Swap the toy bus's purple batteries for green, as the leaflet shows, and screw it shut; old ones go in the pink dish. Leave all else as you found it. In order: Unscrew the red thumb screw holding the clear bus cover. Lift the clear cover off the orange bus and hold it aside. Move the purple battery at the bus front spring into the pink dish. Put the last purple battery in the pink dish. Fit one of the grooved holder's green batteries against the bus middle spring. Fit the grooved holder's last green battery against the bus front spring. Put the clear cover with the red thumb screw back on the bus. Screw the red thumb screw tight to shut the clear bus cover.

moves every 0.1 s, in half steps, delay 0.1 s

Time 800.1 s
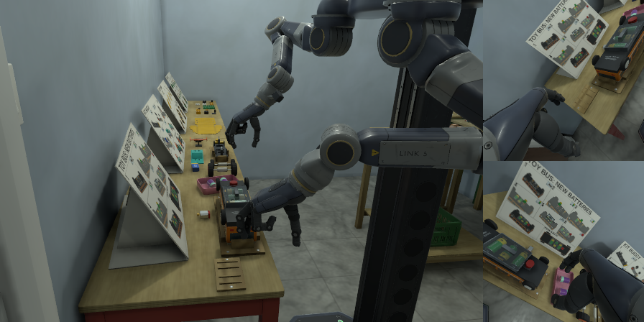C520 R503580520500600500401500488052t514513624i524580625m507580625r490540566l479539559e536491593 L516592401500600500595500470090t515506624i524400626m507400625r490459566l478461559e614538368

hold
hold
hold
hold
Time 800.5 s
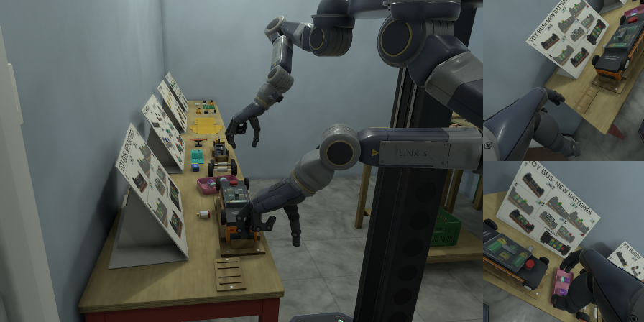C520 R503580520500600500401500488052t514513624i524580625m507580625r490540566l479539559e536491593 L516592401500600500595500470090t515506624i524400626m507400625r490459566l478461559e614538368

hold
hold
hold
hold
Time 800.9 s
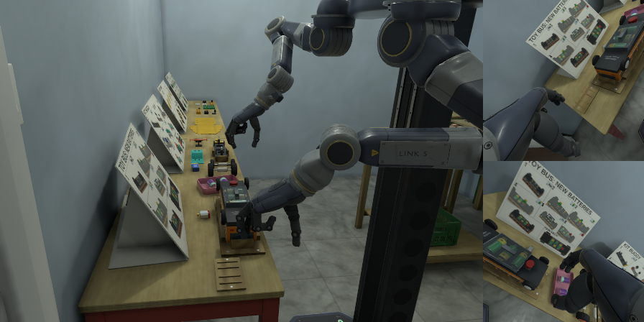C520 R503580520500600500401500488052t514513624i524580625m507580625r490540566l479539559e536491593 L516592401500600500595500470090t515506624i524400626m507400625r490459566l478461559e614538368

done
